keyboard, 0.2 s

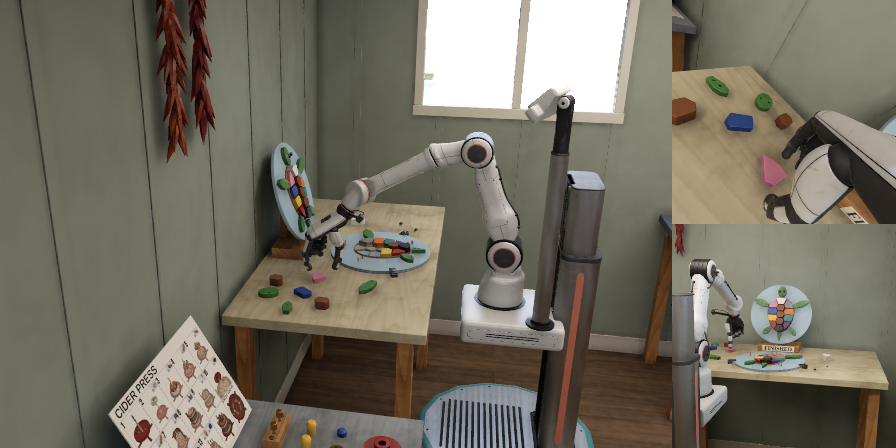R -43 978 2220, 0 100 0, -100 0 -8, 42, tips 21 22 176, 22 110 178, 9 61 105, -14 57 94, -30 56 84. Base. Camera 1032, 0 35 94, 100 -1 0

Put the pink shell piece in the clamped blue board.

> a8 f11 s1 x7 thumb 0 1 0
